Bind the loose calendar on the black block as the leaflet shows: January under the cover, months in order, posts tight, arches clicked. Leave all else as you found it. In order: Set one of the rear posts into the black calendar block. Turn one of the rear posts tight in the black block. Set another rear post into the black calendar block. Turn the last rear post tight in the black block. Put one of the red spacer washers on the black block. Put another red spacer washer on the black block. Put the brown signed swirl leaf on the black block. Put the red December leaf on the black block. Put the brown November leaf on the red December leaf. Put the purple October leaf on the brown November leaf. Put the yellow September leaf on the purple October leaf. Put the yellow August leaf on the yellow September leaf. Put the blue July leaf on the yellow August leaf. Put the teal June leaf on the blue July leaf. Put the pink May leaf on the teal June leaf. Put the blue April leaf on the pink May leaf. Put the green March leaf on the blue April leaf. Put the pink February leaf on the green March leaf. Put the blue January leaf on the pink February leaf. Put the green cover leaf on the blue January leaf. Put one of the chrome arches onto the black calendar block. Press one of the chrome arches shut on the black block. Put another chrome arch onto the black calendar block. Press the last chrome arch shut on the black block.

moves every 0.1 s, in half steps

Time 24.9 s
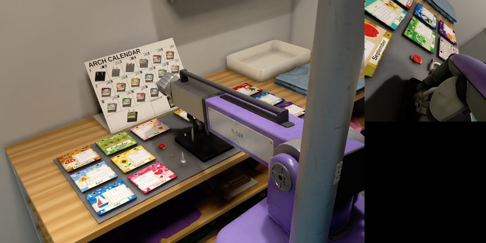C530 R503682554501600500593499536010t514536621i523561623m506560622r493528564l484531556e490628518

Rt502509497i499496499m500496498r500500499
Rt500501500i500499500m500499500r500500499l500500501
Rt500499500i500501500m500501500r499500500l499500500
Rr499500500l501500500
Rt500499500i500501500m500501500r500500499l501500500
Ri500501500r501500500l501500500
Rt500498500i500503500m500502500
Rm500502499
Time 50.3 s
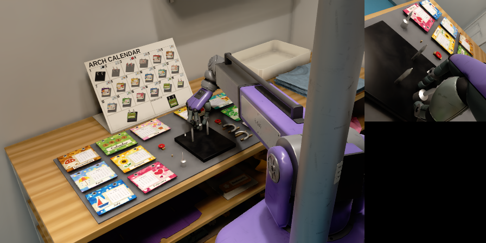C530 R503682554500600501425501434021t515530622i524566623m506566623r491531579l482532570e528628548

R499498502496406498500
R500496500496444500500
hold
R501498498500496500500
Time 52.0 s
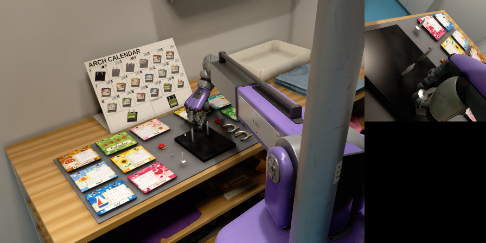C530 R503682554501600500426500432011t515535621i524562623m506560623r491530574l483531564e524628553

R502498496502606501500t502511496i499494499m500494497r500499496l501499496
R502496496502608501500t502513495m500493497r500499496l501499496
R502496496502606501500t502515494i499492498m500492497r500499496l501500496
R502496496502608501500i499493498r500499496
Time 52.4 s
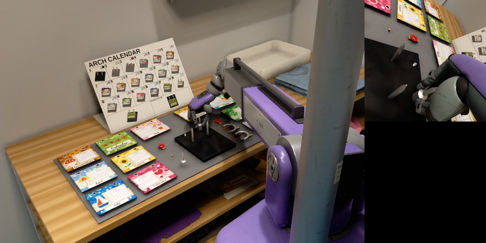C530 R503682554501600499400501502010t515535621i524561623m506559622r492529569l484530559e534628536

R500496496502608501500r500499496
R500496496503608499500r500500496l500501499
R500496496503608499500
R498496495503606499500
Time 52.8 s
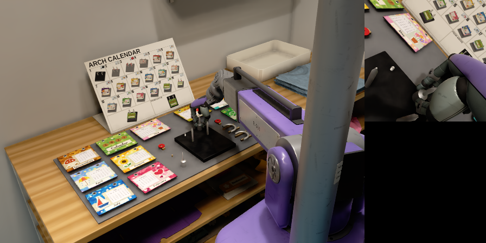C530 R503682554500600498430501571010t514535621i524561622m506560623r492529566l484531557e532627515

R497496496503604499500r500500497
R497496496503602499500
R496496498504602497500
R496496498504602497500
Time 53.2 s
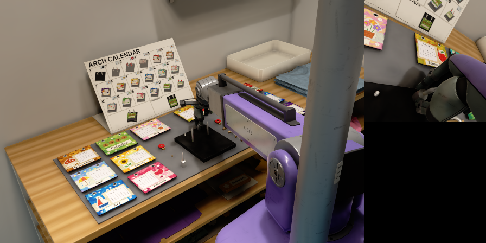C530 R503682553500600499496501600010t514535621i524561622m506560623r492529565l483531557e519627503

R498496499504604497500
R497496501501608498500
R497496501501608498500
R497496501501608498500
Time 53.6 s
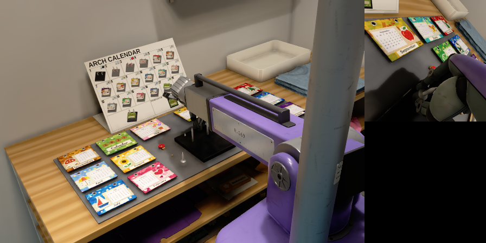C530 R503682553499600500566501575010t514535621i524561622m506560623r492529565l483531557e501628506

R499496502501606498500
R499496502499584497500
R499494502499544497500
Rt505515494m499492496
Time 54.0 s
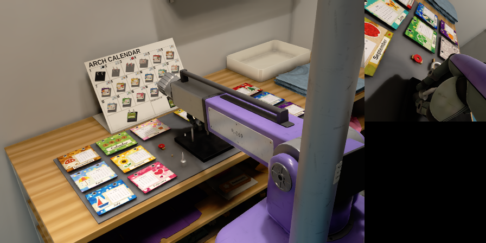C530 R502682554500600500593500536010t513535621i524560622m506560623r492529565l483531557e490628518

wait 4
R502494501
hold
hold
Rt502511496i499495499m500493497
Rt501504499i499498500m500498499r500500499l500499500
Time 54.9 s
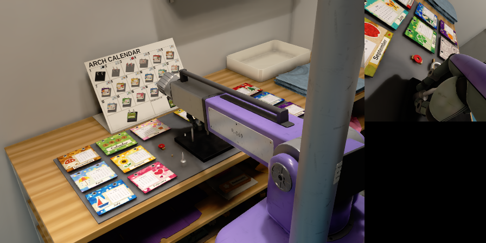C530 R502682554500600500593500536010t515535621i524560622m505560623r492529565l483531557e489628518

Rt500499500i500501500m500501500r500500499l501500500
R503494499r499500500l500501500
Ri500501500m500501500r499500500l500501500
Rt500500499i500502500r500501500
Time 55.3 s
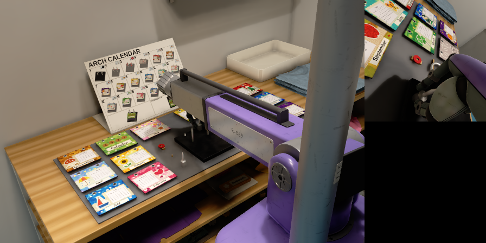C530 R503682554500600500593500536014t515533622i524561623m505562623r491529565l483532556e490628518

Rt500498500i500504500m500503500r501500500
Rt500493500i500508500m500507500r500500503l500500502
Rt500491500i500508500m501508500r500501505l500499505
Rt500493501r500501508l499500510
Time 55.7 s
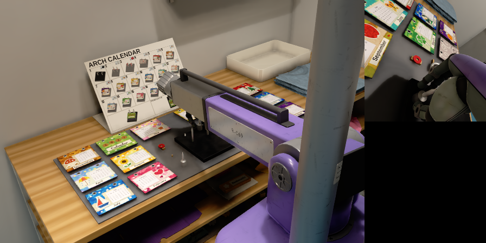C530 R503682554500600500593500536027t515527621i524569623m505569623r492529568l483531558e490628518

Ri500502500r500502508l499500507
Rr500501503l500500506
Rr499501504l500501506
hold
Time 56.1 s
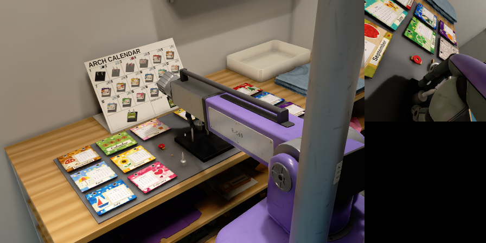C530 R503682554500600500593500536032t514523622i524571623m506571623r492531575l482531567e490628518

R501496498l500501502
R501484498l500501502
R500470500
R500448500
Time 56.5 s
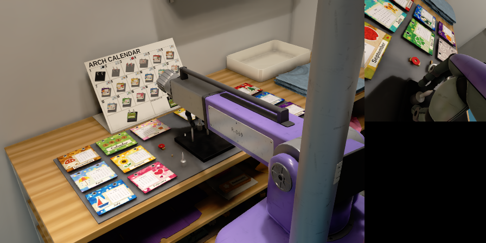C530 R502679554500600500593500536032t514523622i524571623m506571623r491531578l482532570e489625518

R500434496500494500500
R498444483500468500500
R493466470500440500500
R491482461500422500500
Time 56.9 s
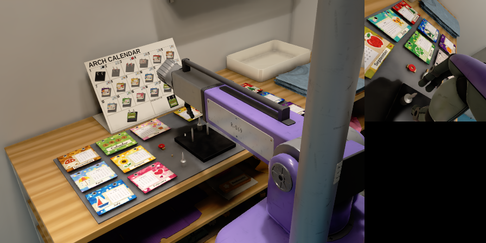C530 R501668551500600500583500555032t514523622i524571623m506571623r491531578l482532570e492616510

R490492459500414500500
R490496459500412500500
R490498459500412500500
R489498461499412502500
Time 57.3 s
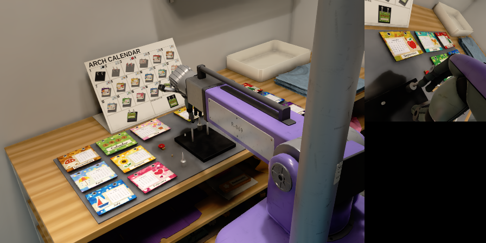C530 R499667543501600500535500594032t514523622i524571623m506571623r491531578l482532570e504615493

R490500459499410502500
R490500459501412503500
R490500459501410503500
R489500461499412502500
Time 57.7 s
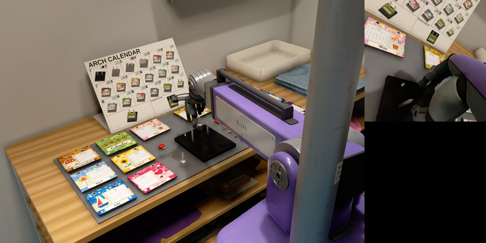C530 R496667534501600500472500596032t514523622i524571623m506571623r491531578l482532570e517615485

R489502461499412502500
R489502461498410504500
R489502461496410503500
R489502461497412501500
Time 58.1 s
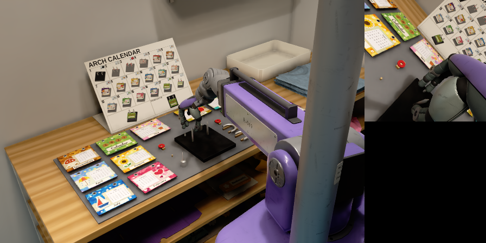C530 R494668526501600500420501560032t515523622i524571623m506571623r491531578l482532570e525615488

R487504460497412501500
R487504460496410503500
R487504460496410503500
R489506461497410501500
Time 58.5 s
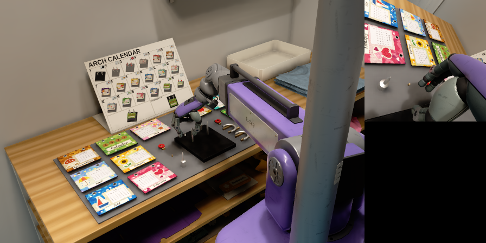C530 R491669517501600501400501501032t514523622i524571623m506571623r491531578l482532570e525616496

R489506461497410501500
R489508461496410500500
R487508460496412500500
R488510462496418498500
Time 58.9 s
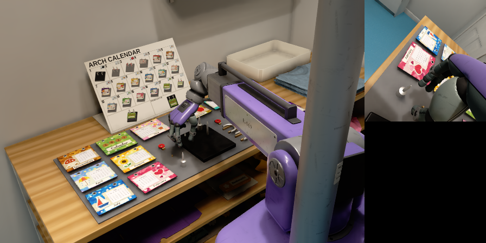C530 R488670509500600501420501441032t514523622i524571623m506571623r491531578l482532570e517618504

R490510468498426499500
R492508476498444499500
R497506485496466498500
R500502491496484498500
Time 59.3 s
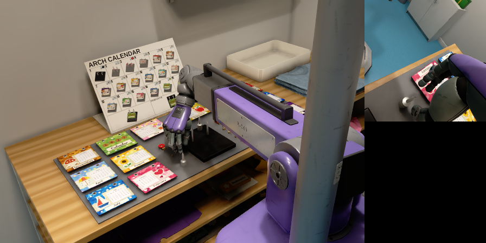C530 R486672504500600501450501413032t514523622i524571623m506571623r491531578l482532570e507619506

R502500496497494501500
hold
R502500501500500500500
hold
hold
